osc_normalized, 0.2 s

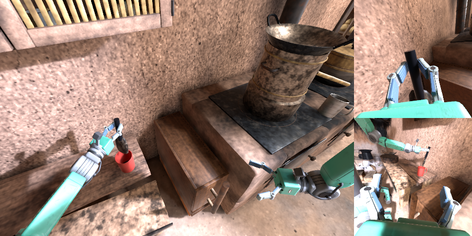R 311 -353 269, 39 92 -7, 91 -40 -12, 116. L 674 114 291, 84 -55 4, -55 -84 0, 23. Base. Camera 122 -23 829, 69 -18 -70, -25 -97 0

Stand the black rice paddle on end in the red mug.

[0.000, 0.000, 0.000, 0.000, 0.000, 0.000, -1.00, -0.002, 0.003, -0.015, 0.000, 0.007, 0.000, 0.99, 0.000, 0.000, 0.000]
